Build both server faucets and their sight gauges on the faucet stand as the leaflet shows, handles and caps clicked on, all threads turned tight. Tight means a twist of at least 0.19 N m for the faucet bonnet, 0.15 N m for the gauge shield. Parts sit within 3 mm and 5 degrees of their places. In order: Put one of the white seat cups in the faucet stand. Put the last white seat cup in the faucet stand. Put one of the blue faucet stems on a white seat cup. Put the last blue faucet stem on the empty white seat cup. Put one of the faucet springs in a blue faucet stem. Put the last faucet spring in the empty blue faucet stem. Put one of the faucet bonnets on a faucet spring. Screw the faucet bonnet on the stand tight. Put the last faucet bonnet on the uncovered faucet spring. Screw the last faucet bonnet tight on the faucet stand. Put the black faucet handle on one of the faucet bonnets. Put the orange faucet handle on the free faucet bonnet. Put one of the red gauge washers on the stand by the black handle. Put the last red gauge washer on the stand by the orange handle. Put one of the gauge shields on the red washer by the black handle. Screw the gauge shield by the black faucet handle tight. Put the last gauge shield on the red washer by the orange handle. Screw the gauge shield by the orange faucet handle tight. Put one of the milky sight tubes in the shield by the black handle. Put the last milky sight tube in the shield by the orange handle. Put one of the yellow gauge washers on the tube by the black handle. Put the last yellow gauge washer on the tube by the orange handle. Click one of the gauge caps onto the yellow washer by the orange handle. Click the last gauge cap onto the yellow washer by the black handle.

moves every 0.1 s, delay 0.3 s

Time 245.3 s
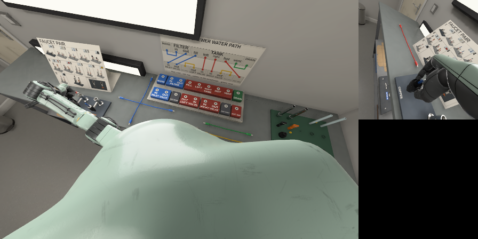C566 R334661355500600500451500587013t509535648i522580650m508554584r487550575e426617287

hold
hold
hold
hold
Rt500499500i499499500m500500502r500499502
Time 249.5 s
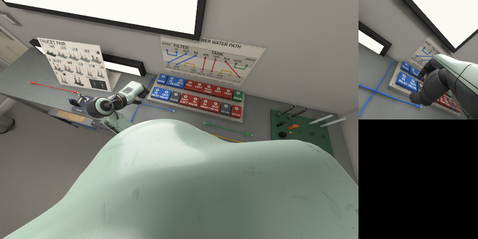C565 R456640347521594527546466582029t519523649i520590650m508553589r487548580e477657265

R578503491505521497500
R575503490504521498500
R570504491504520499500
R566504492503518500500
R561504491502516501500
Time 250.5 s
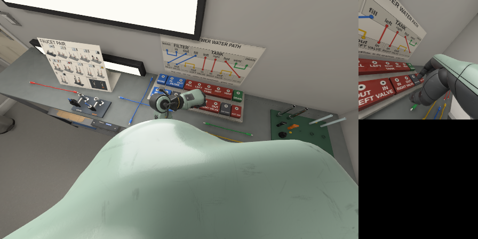C565 R533643337535592516588462529029t519523649i520590650m508553589r487548580e498661253

R556506489501516504500
R556506488501516504500
R558507487501517504500
R561508486502518504500
R565508484502518504500
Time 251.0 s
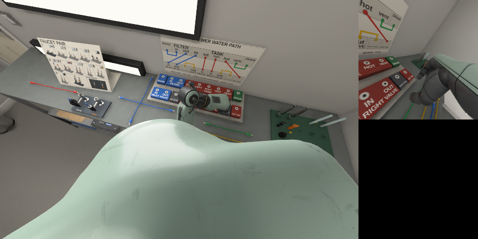C565 R563646330530595508595470501029t519523649i520590650m508553589r487548580e502660259

R568509483501519505500
R571510482501521506500
R574511480501522506500
R574511479501522506500
R569510480502520505500
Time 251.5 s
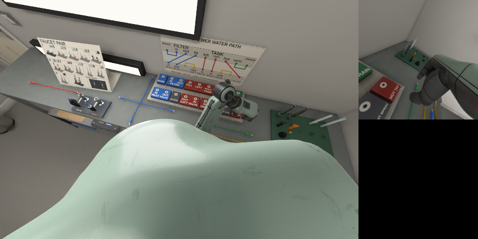C565 R597651321521598502593481468029t519523649i520590650m508553589r487548580e515657270

R564509482502518504500
R558509483501517504500
R553508485501516504500
R549507486501514503500
R544506487501513503500
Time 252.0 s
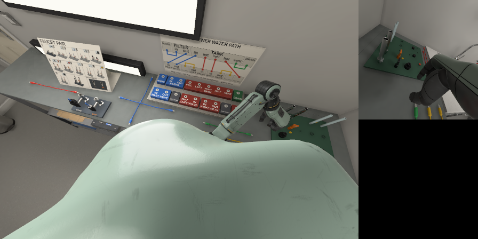C565 R634656310509600499576492435029t519523649i520590650m508553589r487548580e541646280

R540506488501512503500
R536506489501510502500
R531507491501509502500
R520512494501506501500
R509516497
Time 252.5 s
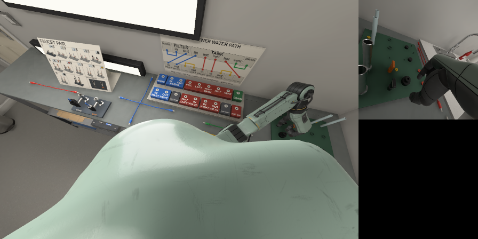C565 R658660303501600499558498418029t519523649i520590650m508553589r487548580e563629284

R502513499
hold
hold
hold
R501505499500501500500
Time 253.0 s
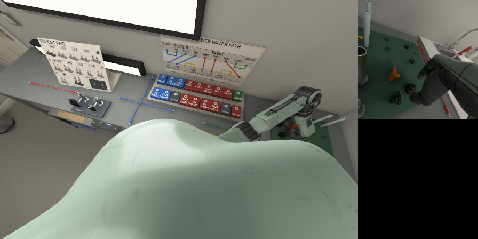C565 R665666301500600500552500415029t519523649i520590650m508553589r487548580e571621284

R501510499
R501513499
R501513499
R500513499
R500512500
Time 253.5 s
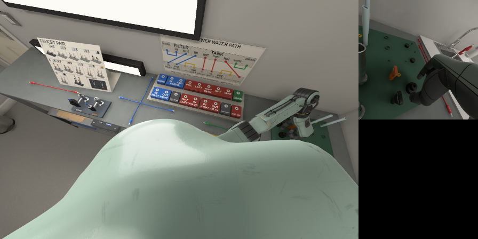C565 R665669301500600500551500414029t519523649i520590650m508553589r487548580e571621284

R499510500
R500507500
R500504500
hold
hold
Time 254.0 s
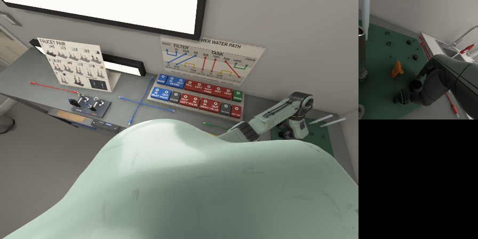C565 R665676301500600500551500414029t519523649i520590650m508553589r487548580e570621284

Rt501505500i500496500
Rt500506500i500495500
Rt500506500i500495500
Rt500505500i500495500
Rt500505500i500495500
Rt500505500i500494500
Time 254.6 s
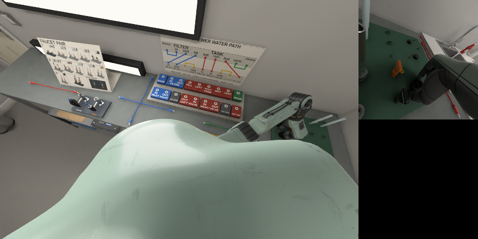C565 R666676301500600500551500414023t520527649i520586650m508553589r487548580e570621284

Rt500503499i500496499
Rt501509498i502491498m500500498r500500498
Rt501515496i502485496m500500496r500500496
Rt501517496i502484496
Rt501518496i502483496m500500496r500500496
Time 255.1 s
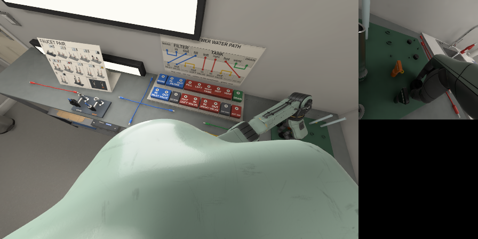C565 R666676301500600500551500414017t519531649i520582650m508553589r487548580e570621284

Rt502517496m500500496r500500497
Rm500500496r500500497
Rm500500496r500501497
hold
R499493500498500500500m500500497r500501497
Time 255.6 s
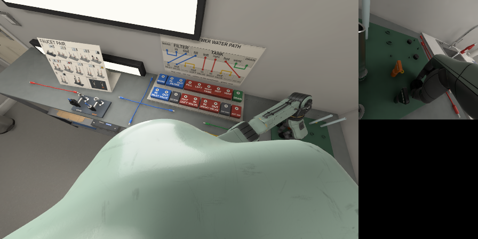C565 R666676301500600500551500414016t519532649i520581650m508553583r487548574e570621284

R499480500496500498500m500500497r500501497
R496465503494500496500
R491455505492500495500m500501498r500501498
R480449510490500494500
R465448515488500494500
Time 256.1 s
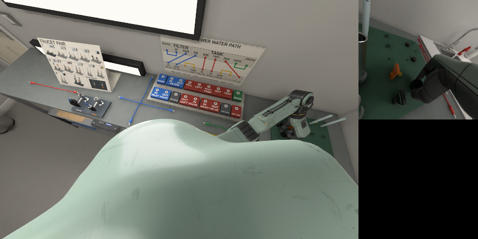C565 R665670300502600496551496414016t519532649i520581650m508553577r487550569e570621285

R459459517491496495500
R464477515495488497500
R470489511498482500500
R470493509499481501500
R461496513500481500500
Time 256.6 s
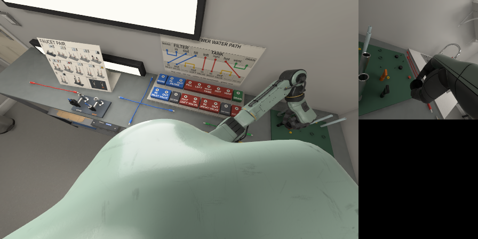C566 R651646307514597481554477419016t519532649i520581650m508554576r487551568e561626291

R451499518500481500500
R442500522499480500500
R434500525499478501500
R430501526500476501500
R428501526500476501500
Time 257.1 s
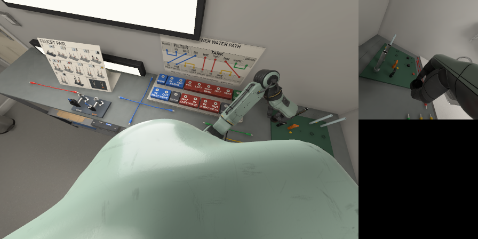C565 R629643315520597486579475445016t519532649i520581650m508554576r487551568e543642287

R428501527500476501500
R427501527500476501500
R427501525500476501500
R427501523500475502500
R426501522500475502500
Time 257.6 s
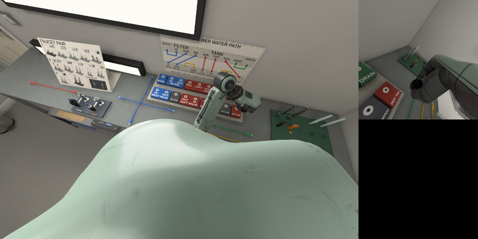C565 R591643330525597496596475485016t519532649i520581650m508554576r487551568e519653279

R426500520500476501500
R425500518500475501500
R425501516500475502500
R425501514500475502500
R425501513499475502500
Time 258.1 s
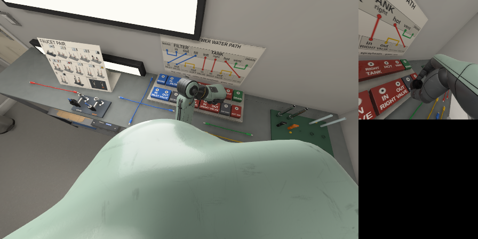C565 R551643343525597507592474530016t519532649i520581650m508554576r487551568e503658269

R424501511498475502500
R423501510497476502500
R423501508496476502500
R423500506496475502500
R423500504496475502500
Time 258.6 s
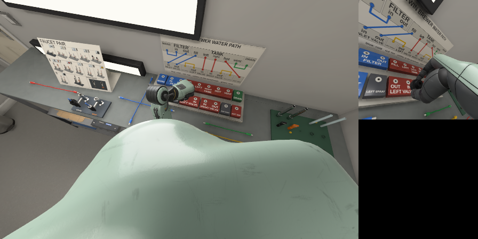C565 R509643350519597515568476569016t519532649i520581650m508554576r487551568e495660263

R422501502495476502500
R422501500495476502500
R422500499496476502500
R422500497496476502500t503517495r500501500
R422500496496477502500
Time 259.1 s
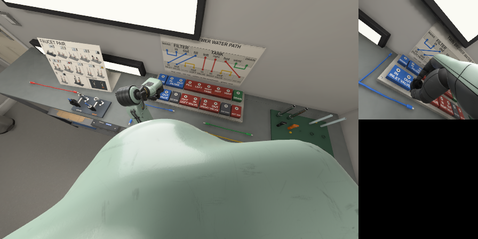C565 R467643353512598514531483594016t519532649i520581650m508554576r487551568e486658268

R422500495496477502500
R423500495496476502500
R423500495495476502500
R424500495495477502500
R427499495496478502500
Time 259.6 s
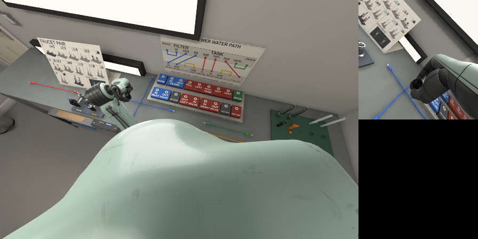C565 R425643351506599511488490599016t520532648i520581650m508554576r487552567e472653274

R432499495497480502500
R439500496497482502500
R447500497497484502500
R454500497497486502500
R461500498498487502500
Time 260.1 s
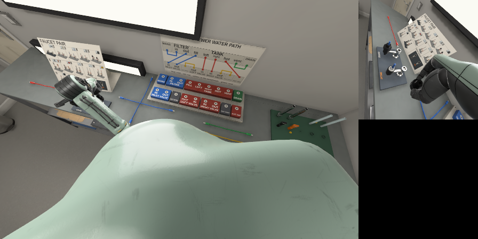C565 R386643348502600505449497586016t520532648i520581650m508554576r487552568e456644281

R470503498498490502500
R481509499499495502500
R490511500
hold
hold
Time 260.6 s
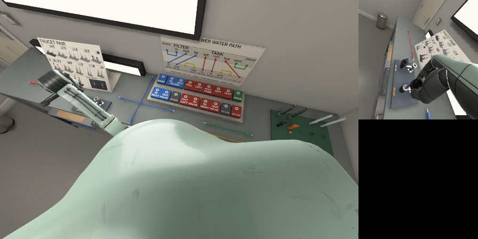C565 R365644346501600500431500572016t520532648i520581650m508554576r487552568e446636285

hold
R499501500
R499503500
R499505499t501516496
R499505499
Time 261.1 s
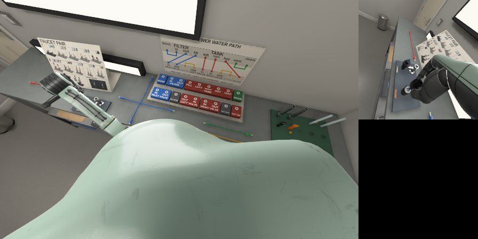C565 R363647346500600501431499572016t520532648i520581650m508554576r487552568e445636285

R499505499501500500500
R500505500
R500506500
R500506500
R500506500
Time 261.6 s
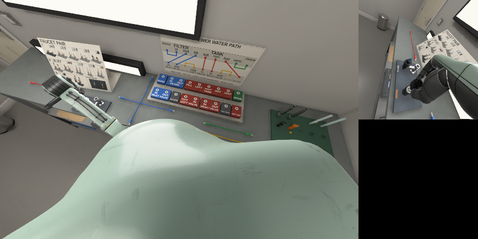C565 R362649346500600501431499572016t520532648i520581650m508554576r487552568e446637284

R500505500
R501505500
R501506500
R500506500
R500505500
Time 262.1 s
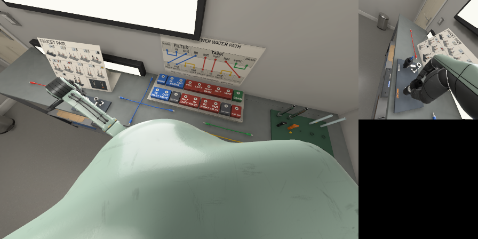C565 R362652346500600501431499572016t520532648i520581650m508554576r487552568e447638283

R500505500
R500505500
R500505500
R500506500
R500506500
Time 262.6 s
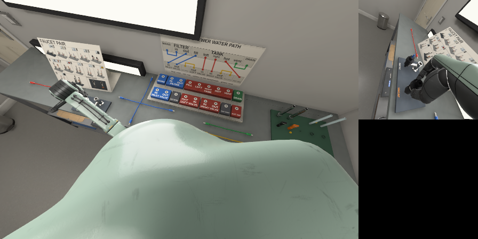C565 R362656346500600501431499572016t520532648i520581650m508554576r487552568e448639282

R500505500
R500505500
R501505500
R500500500
hold
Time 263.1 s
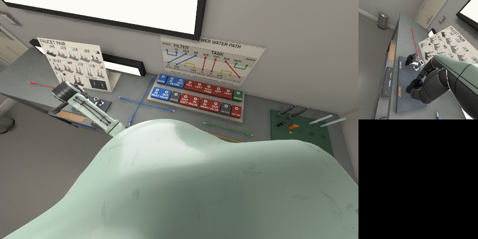C565 R362658346500600502431499572016t520532648i520581650m508554576r487552568e449640282

hold
hold
hold
hold
hold
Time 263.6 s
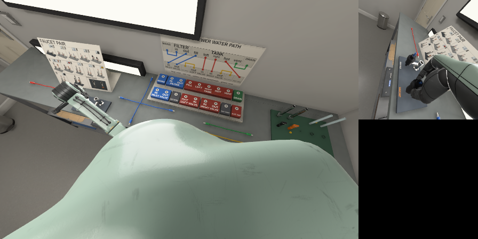C565 R362658346500600501431499572016t520532648i520581650m508554576r487552568e449640282

R501502500
R501504500
R500505500i503482495
hold
hold
Rt501514497i502485496
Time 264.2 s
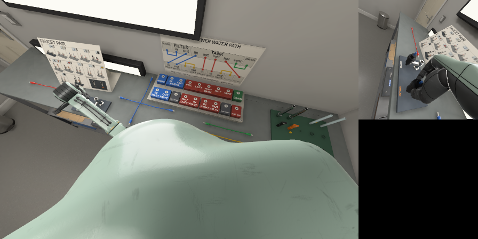C565 R362660346500600501431499572016t520532648i520581650m508554576r487552568e449640282

Rt501506499i501494499
Rt500499500i500501500
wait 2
Rt500499500i500501500
Rt501498500i500502500
Rt501497500i500503500
Rt500498500i500501500m500500501r500500501
Rm500499506r500498505
Rm500498509r500497508
R500503500m500498509r500497508
R500506500m499500507r500499506
